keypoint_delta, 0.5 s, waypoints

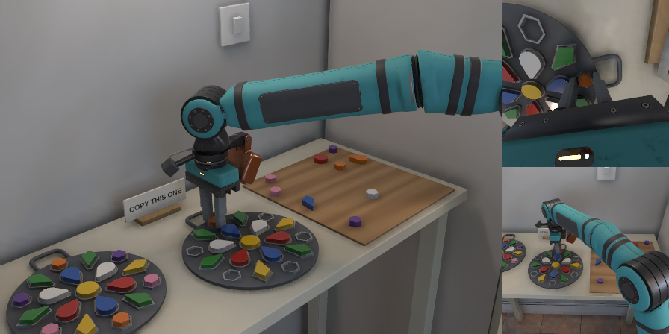R -84 571 994, 0 100 0, -68 0 74, 29. Camera 597, -1 42 91, 100 2 0

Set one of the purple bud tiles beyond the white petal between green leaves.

R537464500507500508493500491
